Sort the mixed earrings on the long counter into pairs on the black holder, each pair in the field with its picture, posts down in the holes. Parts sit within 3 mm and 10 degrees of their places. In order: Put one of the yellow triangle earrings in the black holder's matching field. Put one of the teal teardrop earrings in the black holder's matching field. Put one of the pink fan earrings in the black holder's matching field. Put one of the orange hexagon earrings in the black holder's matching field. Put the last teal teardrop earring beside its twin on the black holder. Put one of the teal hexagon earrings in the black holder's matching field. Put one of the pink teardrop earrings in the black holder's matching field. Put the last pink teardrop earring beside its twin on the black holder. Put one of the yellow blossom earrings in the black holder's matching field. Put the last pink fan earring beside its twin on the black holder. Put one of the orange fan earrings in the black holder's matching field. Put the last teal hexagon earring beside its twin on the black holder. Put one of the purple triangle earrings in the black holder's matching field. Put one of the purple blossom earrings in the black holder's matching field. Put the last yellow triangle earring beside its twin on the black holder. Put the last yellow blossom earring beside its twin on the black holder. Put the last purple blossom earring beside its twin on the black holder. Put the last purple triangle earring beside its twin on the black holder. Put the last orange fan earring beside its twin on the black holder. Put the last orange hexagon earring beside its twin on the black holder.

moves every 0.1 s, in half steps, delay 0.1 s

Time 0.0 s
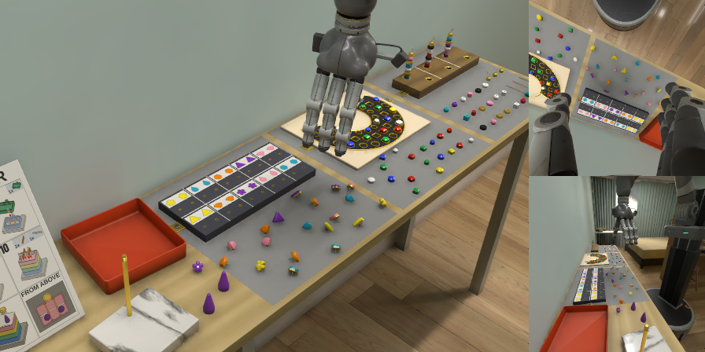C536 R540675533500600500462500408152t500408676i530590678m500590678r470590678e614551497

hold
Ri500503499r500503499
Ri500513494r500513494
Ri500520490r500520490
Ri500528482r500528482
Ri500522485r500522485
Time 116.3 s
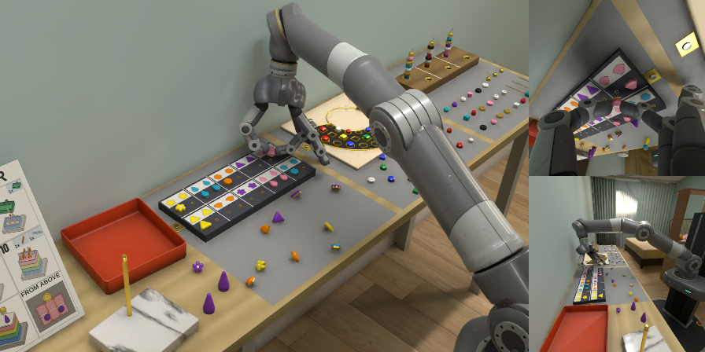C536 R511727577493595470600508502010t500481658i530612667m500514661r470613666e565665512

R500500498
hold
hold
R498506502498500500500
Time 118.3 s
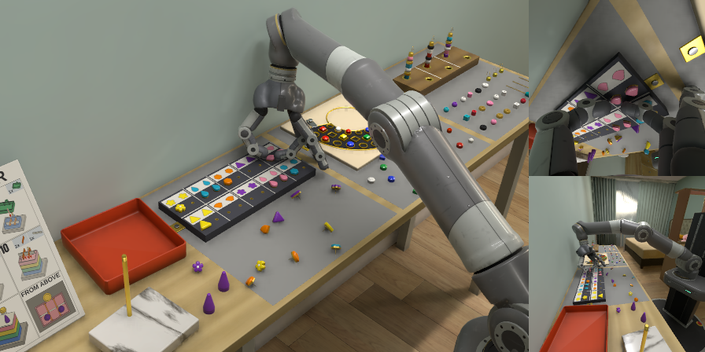C536 R511730577492595469600508501015t500478658i530612667m500517661r470613666e565666513

Ri500507494r500506495
R500498500i500507495m500501499r500506495
R500492500i500505496r500505496
R498482498500502500500i500505496
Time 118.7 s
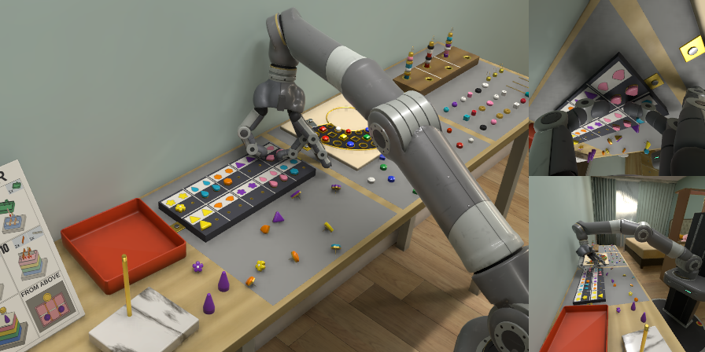C536 R511730577492595469600509501020t500477658i530618663m500521660r470620660e565666513

R491464491504506500500t500501500i500505495r500503498
R480452480512512497500
R460458459521522492500i500503497r500501499
R443474443529532489500i500505496
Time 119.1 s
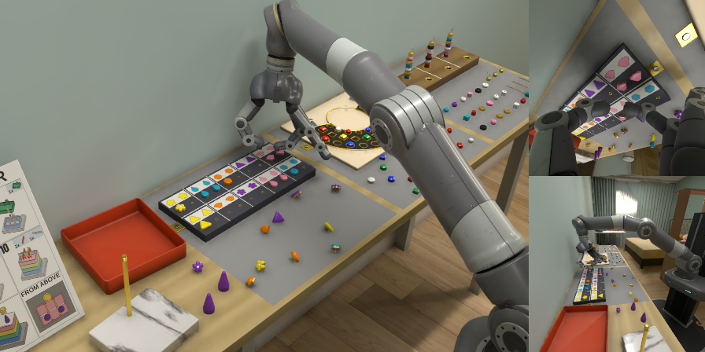C536 R508722574492597476600507494020t500478658i530620661m500521660r470624657e565661509

R434486431533538487500
R430494428535542483500
R426504428536542479500i500501499
R424510428534540477500
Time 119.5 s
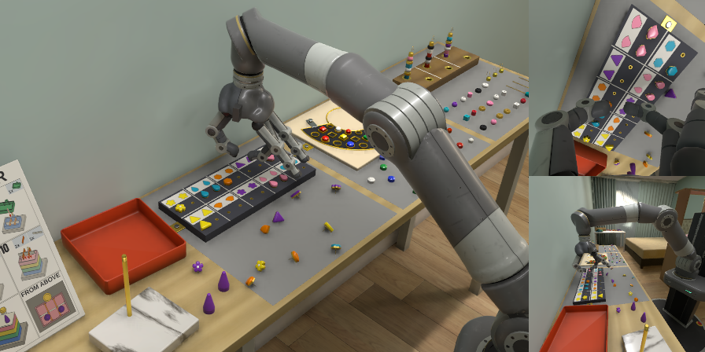C536 R493720560500600502594501466019t500478658i530625657m500521660r470624657e558648485

R437516439528532480500
R459522461519522484500
R478518482509512491500
R492512495e494508503
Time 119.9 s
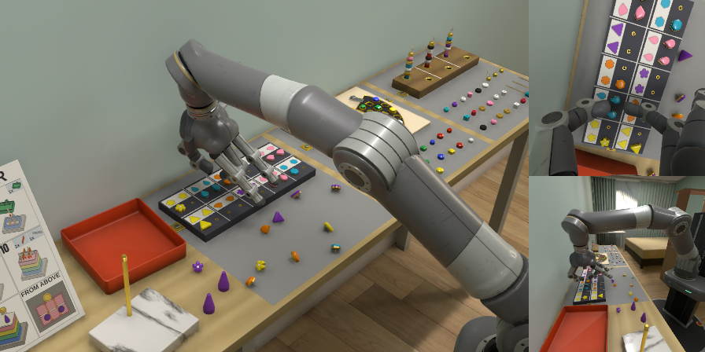C536 R482723549515597518584497446019t500478658i530624657m500521660r470624657e545652471

hold
hold
R500500498
hold
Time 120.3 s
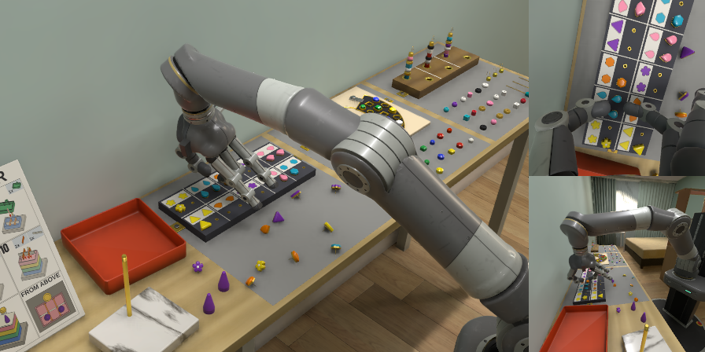C536 R481724549516597519584497446019t500478658i530624657m500521660r470624657e545653471

hold
R502510502
R504522502
R502526502
R502522500
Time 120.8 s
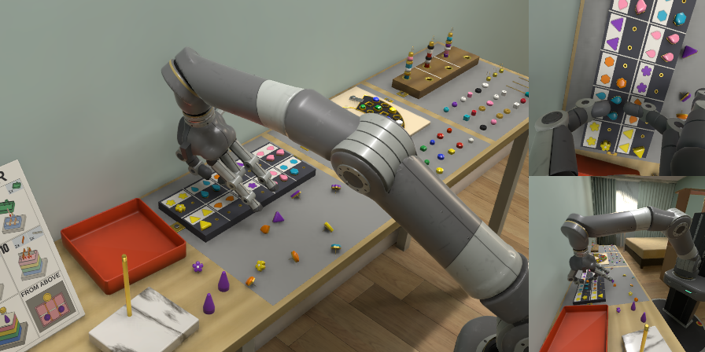C536 R482727549516597519584497446019t500478658i530624657m500521660r470624657e545653471

R500516500
R500510500
R500506500
R500504500
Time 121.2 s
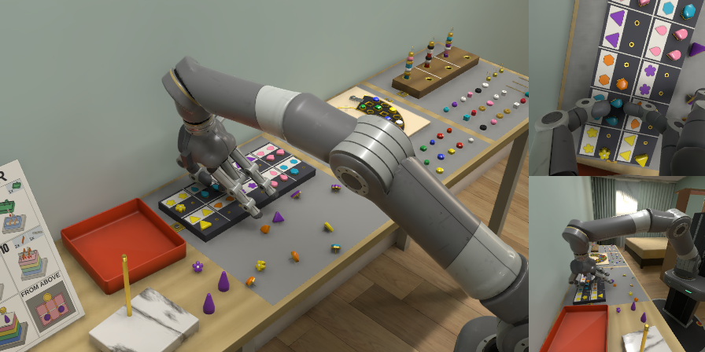C536 R482731549516597519584497446019t500478658i530624657m500521660r470624657e544654471

hold
hold
hold
Rt500505500m500495500
hold
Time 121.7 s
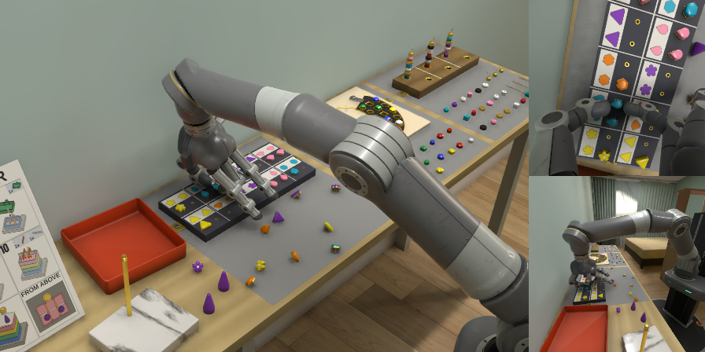C536 R482731549516597519584497446019t500478658i530624657m500520660r470624657e544654470

Rm500495500
Rt500499500m500495500
R502500500t500501499i500498501m500497499r500498502
Rt500501498i500496503m500498498r500494505
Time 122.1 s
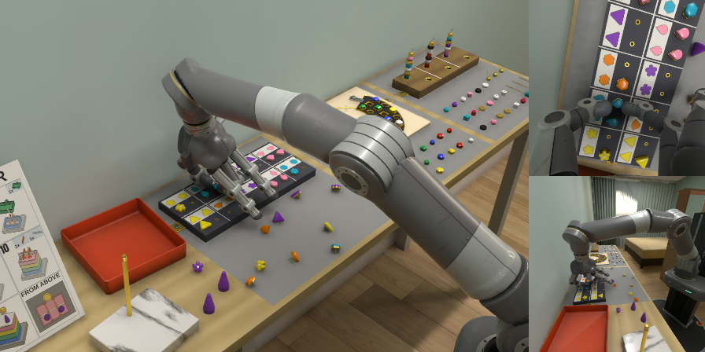C536 R482731549516597519584497446014t500479659i530624657m500516661r470624657e544654470

Ri500494505r500493506
Ri500495505r500492506
Ri500494505r500494504
hold
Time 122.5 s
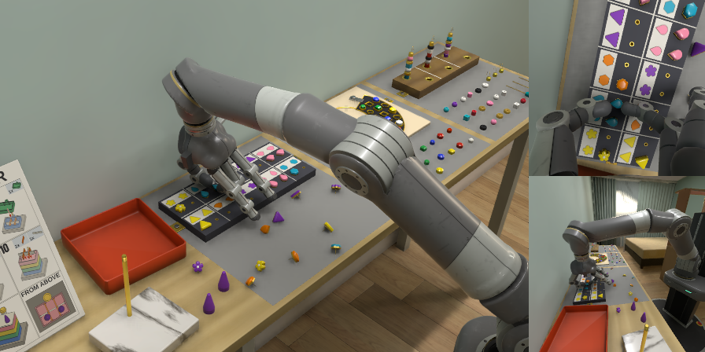C536 R482731549516597519584497446014t500480658i530619662m500517660r470617663e544654470

R500500500500502500500i500499501r500498502
R500498500500506500500i500498501
R500498500500514500500
R500500502500522500500i500500499
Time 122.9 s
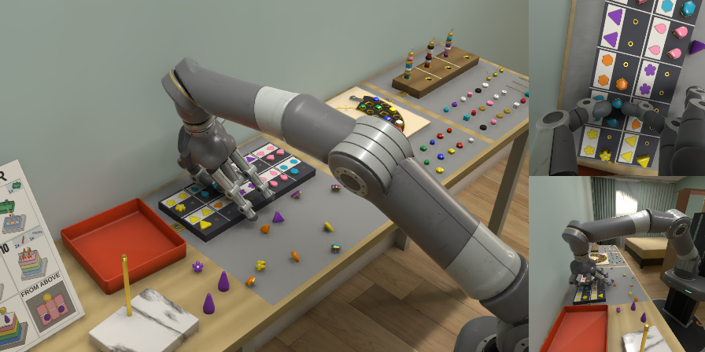C536 R482731549516597518582497443014t500480658i530615665m500517660r470614665e544654471

R500502502500522500500i500499500
R500500500500516500500
R500498500500510500500
hold
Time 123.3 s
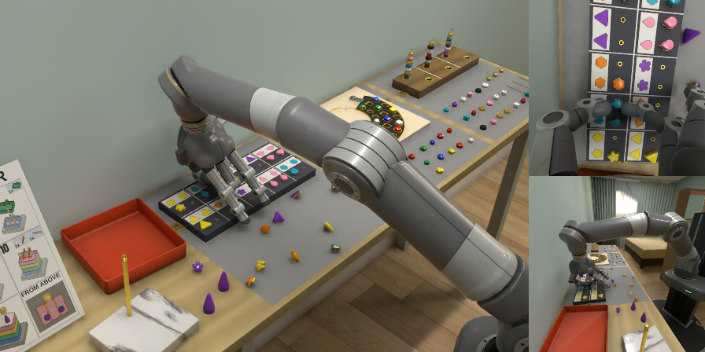C536 R482731549519597516573497431014t500480658i530613665m500517660r470614666e542657472

hold
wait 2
Rt500501500m500499500
Rt500499500m500501500
Rt500497500m500502500
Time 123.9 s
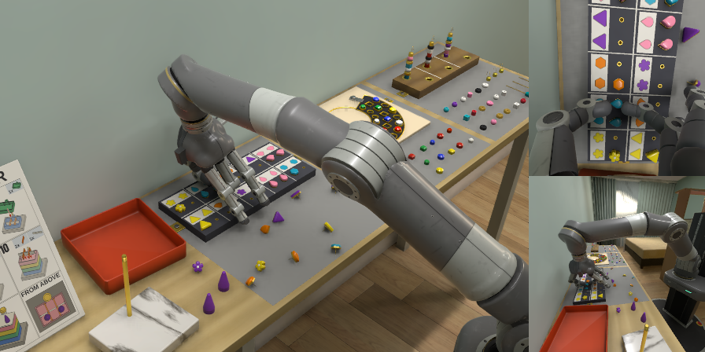C536 R482731549519597515572497431014t500480658i530613665m500517660r470614666e542658472

Rt500496500m500504500
Rt500497500i500505497m500504500r500505496
Ri500508494r500508494
Ri500509494r500509493
